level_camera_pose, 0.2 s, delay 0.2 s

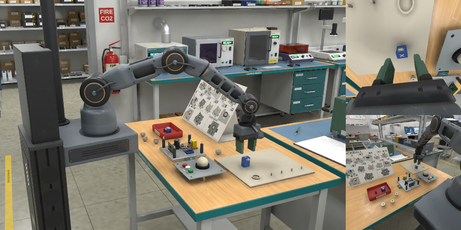R 296 578 1382, -1 100 0, -89 0 -46, 48. Base. Camera 666, 0 30 95, 100 0 0
R574644595499600500411500454048 B500500500

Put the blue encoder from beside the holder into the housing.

R575647595500600500411501454048
